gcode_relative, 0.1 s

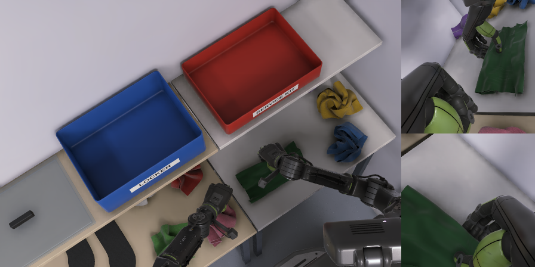R 489 -75 29, 0 0 -100, 100 -2 0, 32, tips 15 26 124, 21 74 125, 4 71 125, -12 69 122, -28 71 109. L 456 118 88, 13 -22 -97, -48 84 -26, 0, tips 21 -44 80, 18 -48 124, 6 -43 74, -10 -40 66, -22 -39 60. Base. Camera -11 321 1932, 36 -13 -92, -55 -83 -10

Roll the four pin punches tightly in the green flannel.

T1 G91 G1 X0.0 Y0.0 Z0.0 A0.0 B0.0 C0.0 S12.5
T1 M100 (thumb) 0.0 6.2 -1.0
T1 M100 (index) -0.1 -3.5 0.0
